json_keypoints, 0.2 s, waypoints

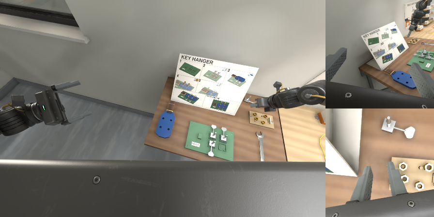R 507 -530 106, 39 1 -92, 2 -100 -1, 26. L 379 296 356, 47 -88 -7, -83 -41 -39, 110. Base. Camera 116 1 745, 50 0 -87, 1 -100 0
{"right": {"points": [461.1, -531.2, 217.1, 507.0, -506.5, 106.6, 507.7, -552.8, 106.3]}, "left": {"points": [322.9, 401.3, 364.3, 325.3, 269.1, 330.5, 432.6, 322.0, 381.3]}, "base": [0.0, 0.0, 0.000]}

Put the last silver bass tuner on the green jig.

{"right": {"points": [507.9, -550.3, 213.5, 558.1, -534.5, 103.2, 551.2, -580.3, 103.2]}, "left": {"points": [323.3, 401.1, 364.2, 325.7, 268.9, 330.4, 433.1, 321.8, 381.2]}, "base": [-0.1, 0.0, 0.000]}
